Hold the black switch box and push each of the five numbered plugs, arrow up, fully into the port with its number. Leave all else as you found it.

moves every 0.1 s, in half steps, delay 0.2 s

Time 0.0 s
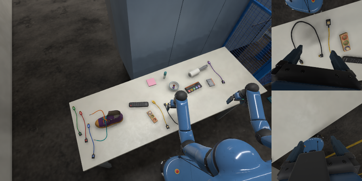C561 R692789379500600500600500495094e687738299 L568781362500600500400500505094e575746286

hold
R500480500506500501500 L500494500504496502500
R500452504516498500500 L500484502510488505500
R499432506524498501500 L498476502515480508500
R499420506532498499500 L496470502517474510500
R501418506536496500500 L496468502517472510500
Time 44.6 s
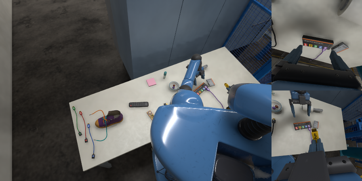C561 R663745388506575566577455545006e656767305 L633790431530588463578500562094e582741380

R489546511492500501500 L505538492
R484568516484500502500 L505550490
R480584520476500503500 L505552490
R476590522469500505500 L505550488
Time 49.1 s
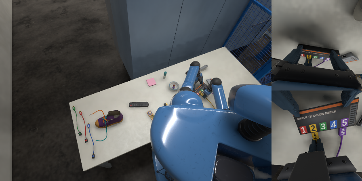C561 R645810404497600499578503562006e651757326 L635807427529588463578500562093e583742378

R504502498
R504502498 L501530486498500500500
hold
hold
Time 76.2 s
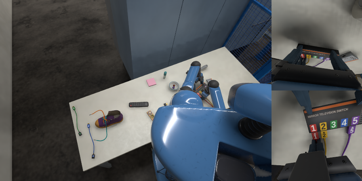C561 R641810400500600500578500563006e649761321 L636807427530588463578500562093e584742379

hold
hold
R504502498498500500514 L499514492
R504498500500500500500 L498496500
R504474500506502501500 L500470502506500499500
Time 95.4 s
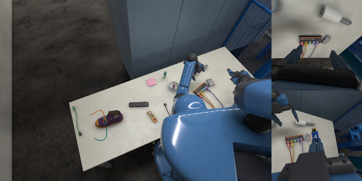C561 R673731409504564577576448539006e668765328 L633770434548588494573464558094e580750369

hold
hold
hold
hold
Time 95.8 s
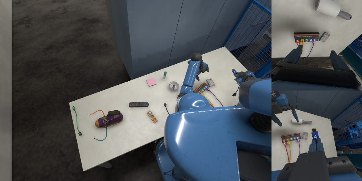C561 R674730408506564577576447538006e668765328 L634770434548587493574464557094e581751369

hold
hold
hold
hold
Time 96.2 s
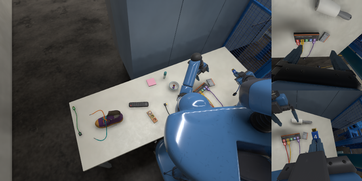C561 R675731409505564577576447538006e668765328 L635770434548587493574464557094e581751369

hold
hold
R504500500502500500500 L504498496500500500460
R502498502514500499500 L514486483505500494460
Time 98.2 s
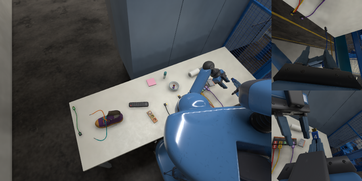C561 R677745402487532594565431532006e663771285 L665751398574561471543491590047e586757357

R506536481465486504500 L502500498420434532500
R506538481465484504500 L500500498420434532500
R502538480465484506500 L500500500418434532500
R481526486469482509500 L500500500418434532500
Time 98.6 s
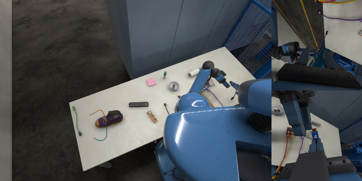C561 R678753399476555580562445556006e667772295 L665751398574561471492550586047e586757357

R462508494471484509500 L498498500420434532500
R453486503477490506500 L498498500420434532500
R455472511486496503500 L500500500420434532500
R473478509 L500500500420432532500
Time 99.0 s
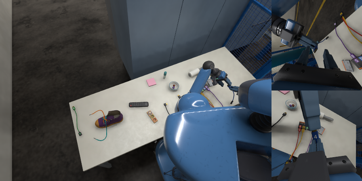C561 R674758396464570561556464575006e671771306 L665751398574561471445579526047e586757357

R492492503 L500498500420434530500
L500498498429440527500
L500500498439450524500
L500500498464472514500
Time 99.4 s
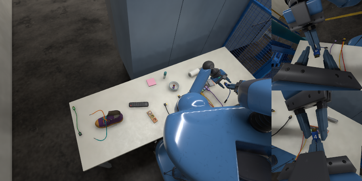C561 R668754398462574556555470578006e673769313 L665750398574561471434556449047e586757357

hold
hold
L500500500500500500500
hold
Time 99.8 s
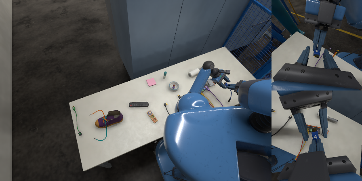C561 R668755398462573556555470578006e673769313 L665750398574561471444530422047e586757357

hold
R502500498
hold
hold
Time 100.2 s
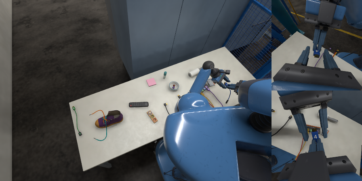C561 R668755398462573556555470578006e673769313 L665751398574561471444530422047e586757357

R500498500
hold
hold
hold
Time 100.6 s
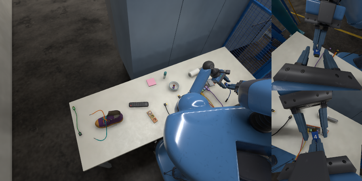C561 R668755397462573556555470578006e673769312 L665751398574561471444530422047e586757357

hold
hold
hold
hold
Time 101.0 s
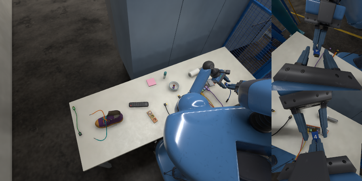C561 R668754397462573556555470578006e673769313 L665751398574561471444530422047e586757357

L500500500500500500478
hold
hold
hold
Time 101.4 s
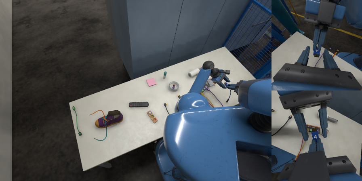C561 R668754397462573556555470578006e673769313 L665751398574561471444530422047e586757357

hold
hold
L500500500500500500475
hold
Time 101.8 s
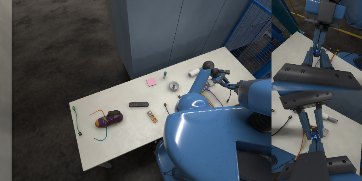C561 R668754397462573556555470578006e673769313 L665751398574561471444530422025e586757357

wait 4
R500500500500500500510
hold
hold
hold
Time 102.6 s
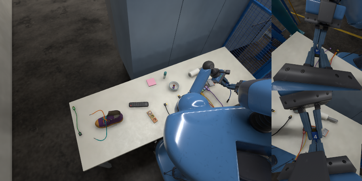C561 R668755398462573556555470578006e673769313 L665751398574561471444530422018e586757357

hold
hold
R500500498 L500498500515512493500
R502500498 L500498500538532484500
R502502498 L500500498559548476500
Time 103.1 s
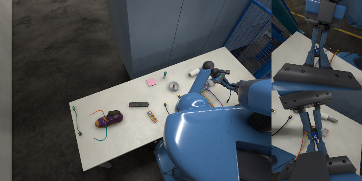C561 R668755398462573556555470578016e673769313 L665751398574561471444530422018e586757357

L500500498573558471500
L498500500580564470500
L498498500580566468500
L500498500580568468500
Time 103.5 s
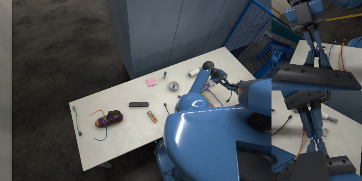C561 R669755397462573556555470578016e673769312 L665751398574561471433565464018e586757357

R500498500 L500500500580568468500
L500500500580566468500
L500500500580566468500
L500498498582566468500
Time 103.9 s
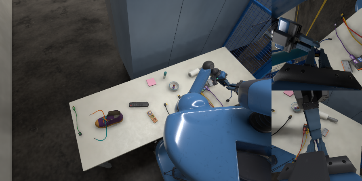C561 R669755397462573556555470578016e673769312 L665751398574561470453578542018e586757357

L500498498582566468500
L500500500580566468500
L500500500580566468500
R498500500 L500498500576562470500
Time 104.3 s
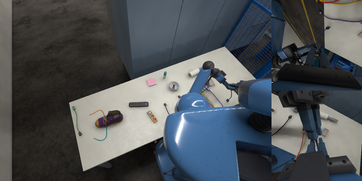C561 R669755397462573556555470578016e673769312 L665751398574561471504539592018e586757357

R494498501 L500500500567556473500
R494496503 L500500500548540481500
L498498500523518490500
hold
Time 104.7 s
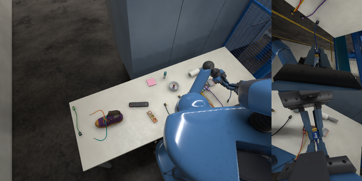C561 R668755397462574556555470578016e673769312 L665751398574561470550480584018e586757357

L502500498
R498498500500500500484
hold
hold
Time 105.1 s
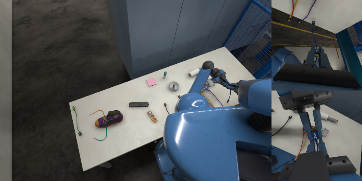C561 R668755398462574556555470578016e673769313 L665751399574561471556469577018e586757357

hold
hold
hold
hold
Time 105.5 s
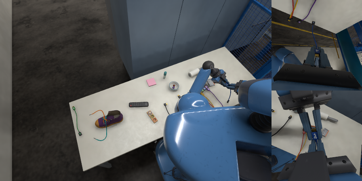C561 R668754398462574556556470578006e673769313 L665750399574561471556469577018e586757357

hold
L502502498498500500519
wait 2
R498498500
hold
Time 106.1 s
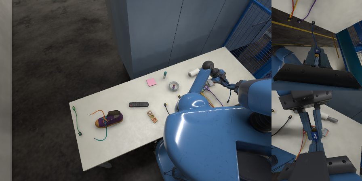C561 R668755398462574556556470577006e673769313 L665751399574561471556470577018e586757357

hold
hold
L498498500
L487490505502500498540
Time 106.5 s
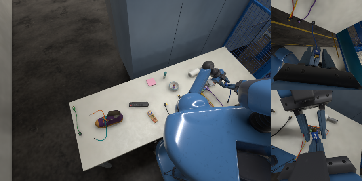C561 R668754398462574556555470578006e673769313 L665751398574560470556470577037e586757357

L469472513507500495540
L451476525511500495540
L439498542516502498528
R498510504498502498500 L440532550516506504500
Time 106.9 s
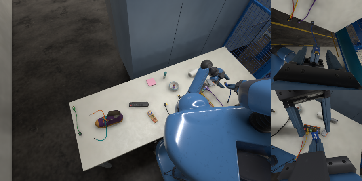C561 R668754398462574556555470578006e673769313 L661747400575560473555466576073e585757358

R495530510494506495500 L452564553515506512500
R491546513489512493500 L462582554512504517500
R490552515481516490500 L462586552510504521500
R490552515477520488500 L460586552508506523500
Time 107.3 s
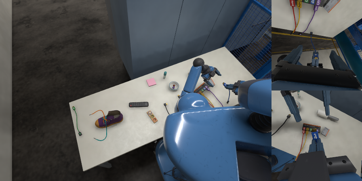C561 R667759399465576555557471577006e672770312 L649757412571566477559460570094e580757360

R491550513477522488500 L460586552505506527500
R493548511479522488500 L459586550501506530500
R493548511479522486500 L459584548494506534500
R493550511479522488500 L466588537489504533500
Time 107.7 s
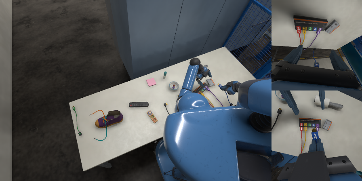C561 R665771402480587545566478571006e669769313 L640776423557579477569470565094e579754364

R493550511477522488500 L478596520487504531500
R491558511475518489500 L490592501487506525500
R487572511475510493500 L499574488490504517500
R485580510472506497500 L504554484495500510500
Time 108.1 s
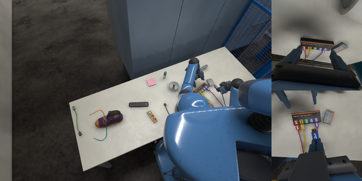C561 R663782405496595531576483563006e666768318 L634797429536587467577493564094e583746374

R487584507470502499500 L505534486
R490574503472500499500 L503522488500500502500
R494558501476500499500 L503522488
R496538500484500500500 L503526488
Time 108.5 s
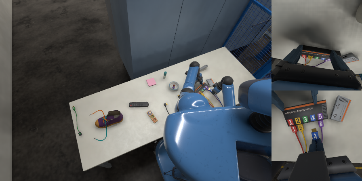C561 R660802407500600507578496563006e664765326 L634807427530588463578500563093e586743376

R500516500
R502504502
hold
hold
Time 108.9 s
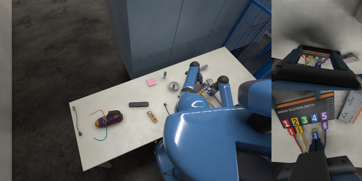C561 R659807407500600500578501563006e664764329 L634807427530588463578500563093e586742377

L503526486
hold
R503500506
hold
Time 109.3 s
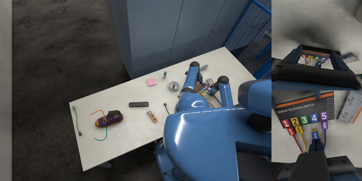C561 R659807407500600500578500563006e664764329 L634807427530588463578500563093e586742376

hold
hold
R499508506
R499514510
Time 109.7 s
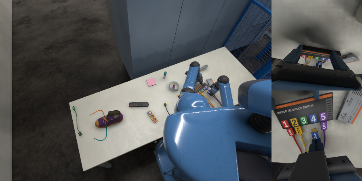C561 R660807407500600500578500563006e664764329 L634807427530588463578500563093e586742376

R499516512
R499514512
R499508510
R497502510
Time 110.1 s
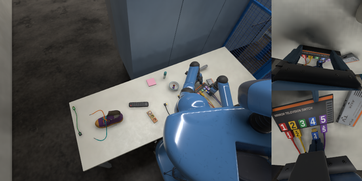C561 R659810409500600500578501563006e664763331 L634807427530588463578500563093e586742376

hold
hold
hold
R499500508
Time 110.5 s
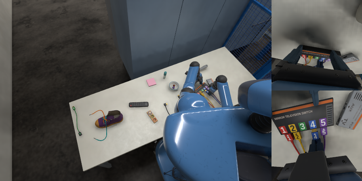C561 R658811410500600500578500563006e664763332 L634807427530588463578500563093e586742376

R495500512502500500500
hold
hold
R495498510 L506530485
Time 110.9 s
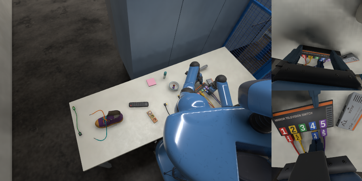C561 R658811411500600500578500563006e663763333 L634807427530588463578500563093e586742376

R493496513 L506532483500502500500
R488496519504500502500
R486496523508498505500
L508532481
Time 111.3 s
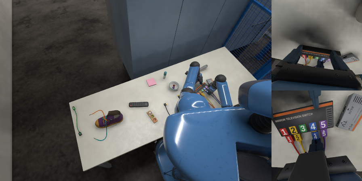C561 R658810412501600499578500563006e663762333 L634807427529588463578500563093e586742376

L508532481498502498500
R497498506500500502500 L506532483
R504500498498502500500 L506532485498500498500
R504502496498500500500
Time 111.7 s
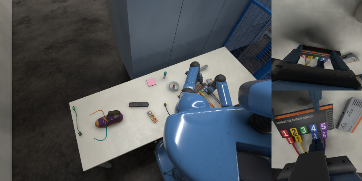C561 R657810413500600501578500563006e663762334 L634807427530588463578500563093e586742376

R504502498498500500500
hold
hold
R502502498498500500514 L501516494
R504496498 L500496500
